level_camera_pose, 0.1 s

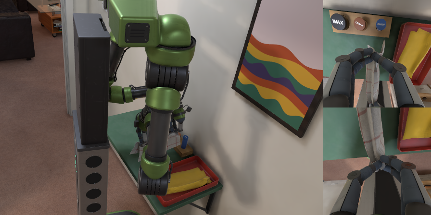R 22 947 1104, 0 100 0, 52 0 -85, 0, tips 0 3 142, 12 15 146, -12 18 144. L 196 949 1209, 8 99 6, 52 1 -85, 0, tips 0 -4 142, 12 -17 144, -12 -17 146. Base. Camera 1929, 7 56 83, 99 -13 0
R506737526500600500552500415000t500500500i500500500m500500500 L549737552508599506552501415000t500500500i500500500m500500500 B500500500

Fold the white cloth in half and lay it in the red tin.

R515733517500600500552500415000t500511494i500487496m500497499 L558733543511599508552501415000t500489494i500506498m500513496
